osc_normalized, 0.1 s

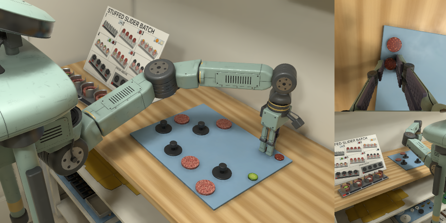R 802 -273 26, 0 0 -100, -99 -10 0, 26. Base. Camera -61 -776 757, 54 64 -54, 77 -64 2

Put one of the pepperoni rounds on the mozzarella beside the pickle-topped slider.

[0.004, -0.002, 0.056, 0.000, 0.000, 0.000, 0.59, 0.000, 0.000, 0.000]
